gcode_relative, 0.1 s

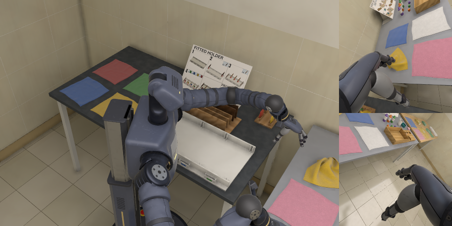R 487 -368 319, 0 0 -100, 100 0 0, 96, tips 15 -12 123, 21 106 124, 4 106 125, -13 107 122, -28 104 102. L 612 146 278, 0 0 -100, -100 0 0, 96, tips 15 12 123, 21 -106 124, 4 -106 125, -13 -107 122, -28 -104 102. Base. Camera 224 -952 1336, -10 75 -66, 99 15 2

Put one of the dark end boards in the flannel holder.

M100 (base) 0.0 0.0 3.6
